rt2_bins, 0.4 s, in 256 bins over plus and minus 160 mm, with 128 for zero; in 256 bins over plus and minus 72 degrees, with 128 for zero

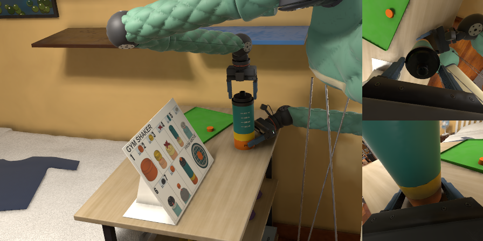R 549 104 27, 11 95 -29, 99 -11 0, 85. L 550 108 225, 0 0 -100, -71 -70 1, 88. Base. Camera -829 1044 889, 82 -39 -41, -46 -88 -9

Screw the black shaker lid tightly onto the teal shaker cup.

0 128 128 127 128 128 128 82 130 127 144 128 127 134 144 128 128 128
